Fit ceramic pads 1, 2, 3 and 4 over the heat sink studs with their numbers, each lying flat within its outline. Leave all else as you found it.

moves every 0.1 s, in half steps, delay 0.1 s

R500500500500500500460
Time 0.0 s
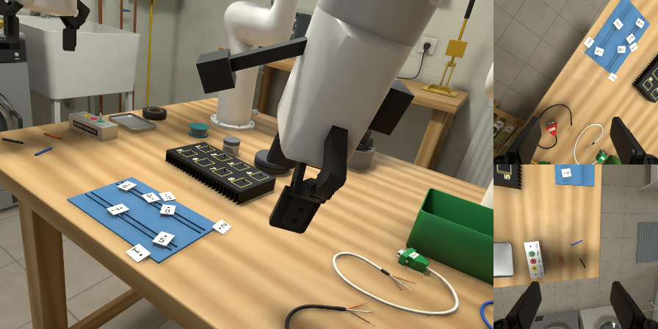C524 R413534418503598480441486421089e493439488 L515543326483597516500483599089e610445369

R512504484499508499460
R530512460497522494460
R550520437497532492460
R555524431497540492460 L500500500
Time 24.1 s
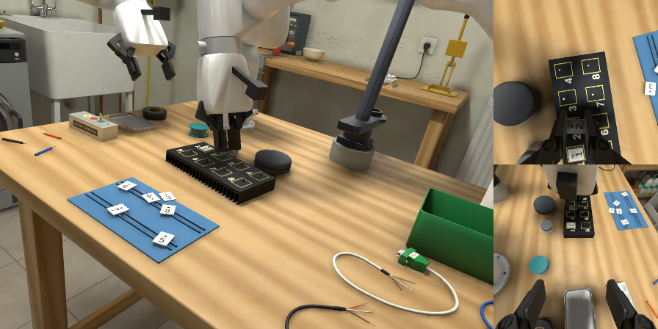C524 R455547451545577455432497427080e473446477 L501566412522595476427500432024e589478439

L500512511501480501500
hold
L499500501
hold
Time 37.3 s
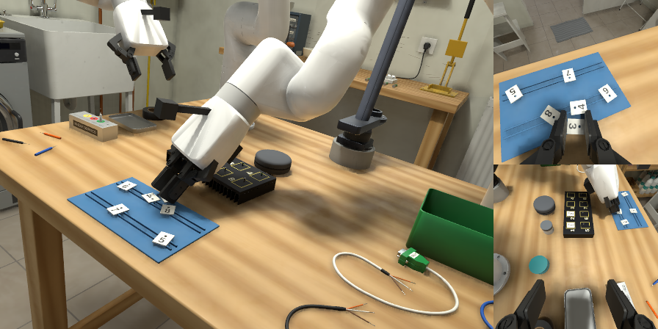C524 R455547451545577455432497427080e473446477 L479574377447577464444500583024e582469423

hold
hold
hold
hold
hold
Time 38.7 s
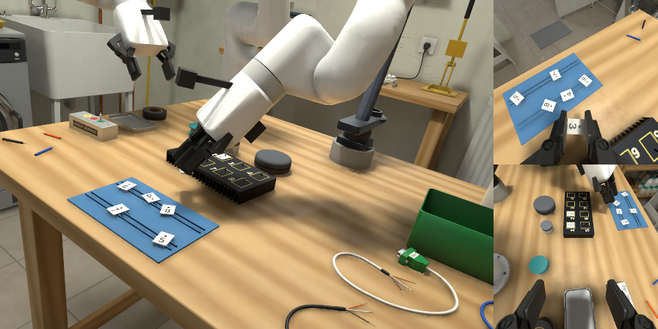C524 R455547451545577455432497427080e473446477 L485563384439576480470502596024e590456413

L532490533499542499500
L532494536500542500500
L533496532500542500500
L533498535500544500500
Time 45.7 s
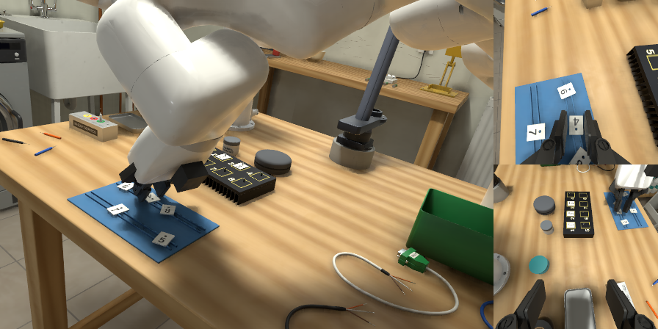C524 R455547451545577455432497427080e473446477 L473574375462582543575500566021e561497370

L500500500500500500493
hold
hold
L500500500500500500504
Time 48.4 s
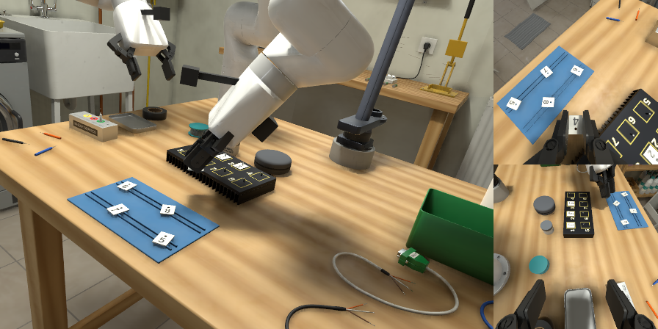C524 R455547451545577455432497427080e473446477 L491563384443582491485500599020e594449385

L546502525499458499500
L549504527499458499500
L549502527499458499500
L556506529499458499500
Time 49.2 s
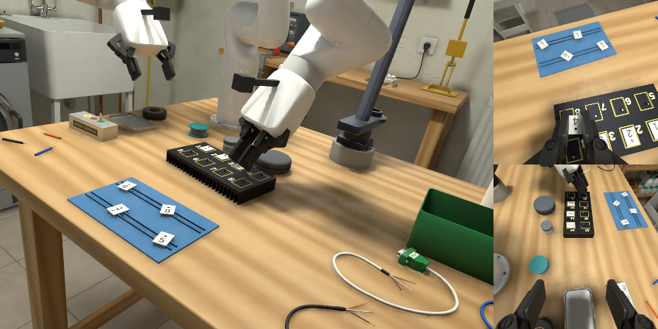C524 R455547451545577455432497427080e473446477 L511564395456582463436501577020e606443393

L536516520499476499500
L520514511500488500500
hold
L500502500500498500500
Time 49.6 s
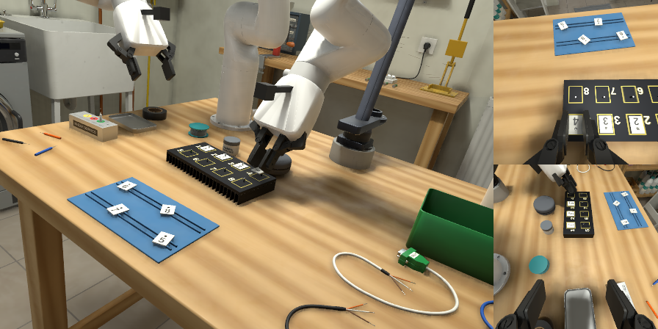C524 R455547451545577455432497427080e473446477 L517567399462582457426501567020e605443394

hold
hold
hold
L500502500
L500504500
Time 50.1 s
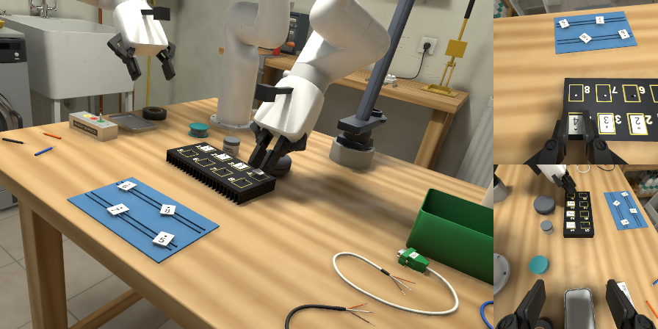C524 R455547451545577455432497427080e473446477 L517567399463582456425501567020e605443395

L499504499
L499504499
hold
L499502499
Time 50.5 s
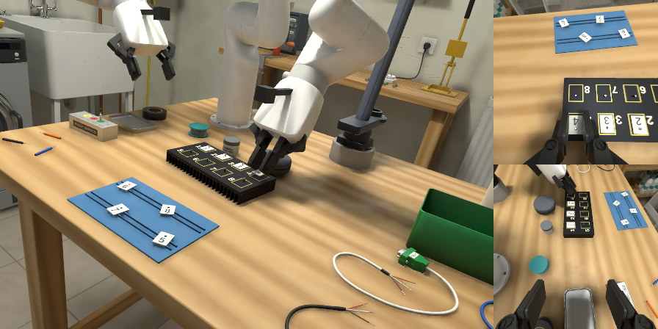C524 R455547451545577455432497427080e473446477 L517568399463582456425501567020e604444395

hold
hold
L500504500
L500506500
L500508500500502500500
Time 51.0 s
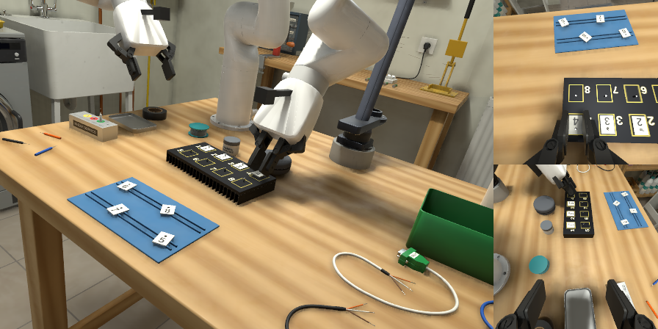C524 R455547451545577455432497427080e473446477 L517568398463582457425501567020e604444395

hold
L500504500
L500502500
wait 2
L500502500500500500510
L500502500500500500508
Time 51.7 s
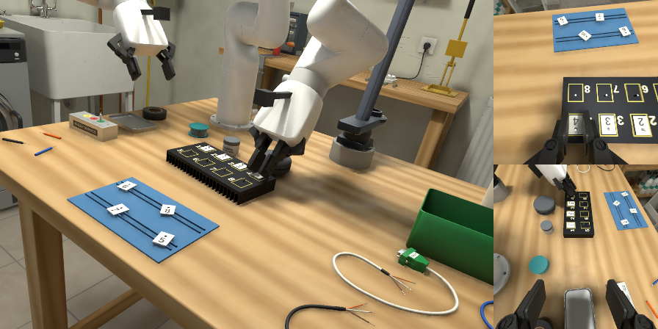C524 R455547451545577455432497427080e473446477 L517569398462582457426501567020e603444395

hold
hold
hold
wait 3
L503474503
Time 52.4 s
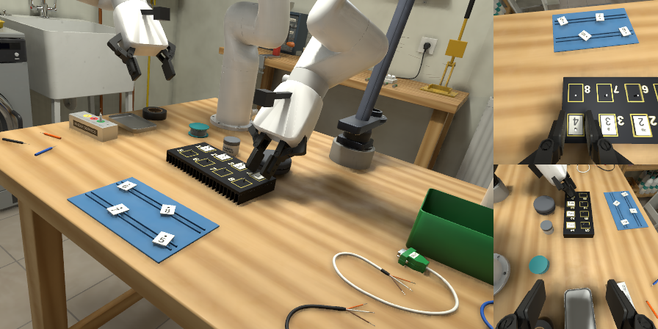C524 R455547451545577455432497427080e473446477 L517569398462582457426501567027e603444395

L507446507500500500540
L512414517500500500540
L520408522500500500540
L522410526500500500540
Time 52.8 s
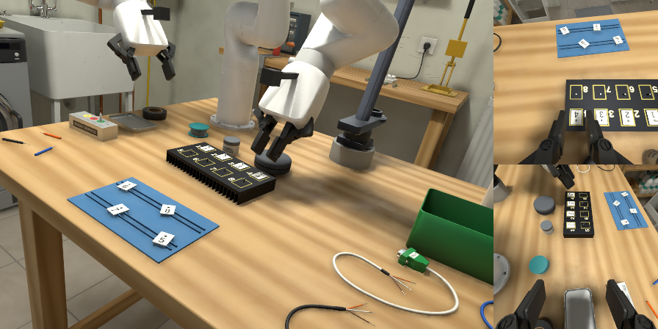C524 R455547451545577455432497427080e473446477 L519556401462582457426501567031e615440393

L522422524500500500540
L514452514499498499540
L506480506499498499534
hold
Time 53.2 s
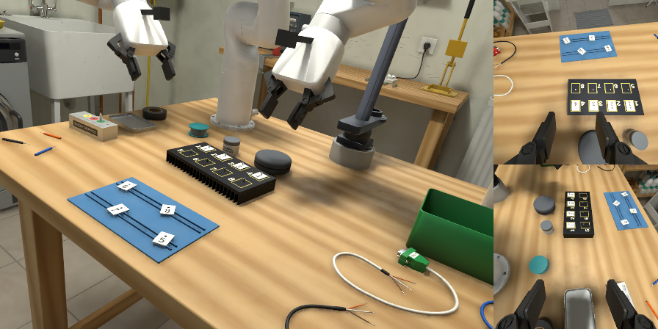C524 R455547451545577455432497427080e473446477 L522546404462582457426501567064e625439392

L499498501500500500500
hold
hold
hold
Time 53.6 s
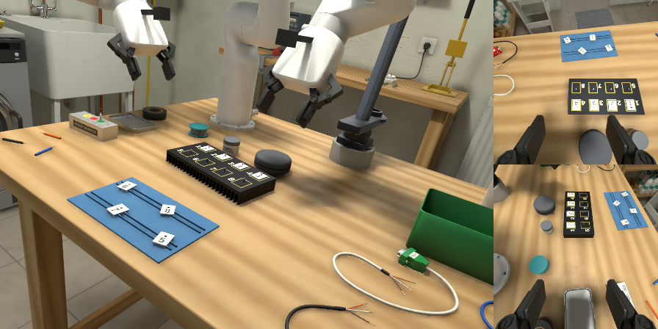C524 R456547451545577455432497427080e473446477 L522545404462582457426501567081e625439392

hold
hold
hold
hold
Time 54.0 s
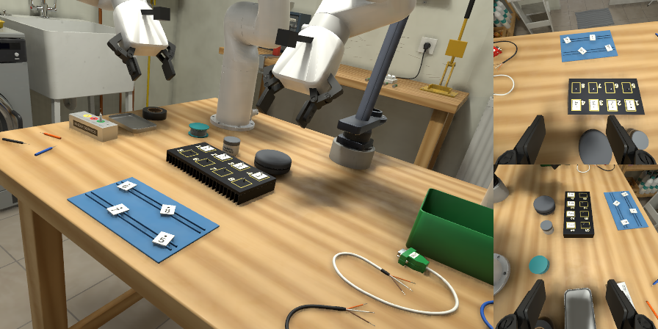C524 R455547451545577455432497427080e473446477 L522545404462582457426501567080e625439392

hold
hold
hold
hold
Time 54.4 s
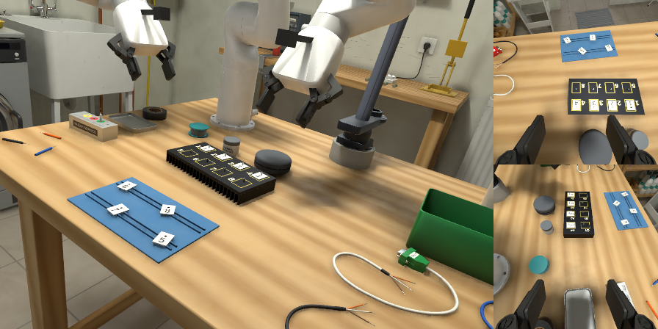C524 R455547451545577455432497427080e473446477 L522545404462582457426501567081e625439392

done
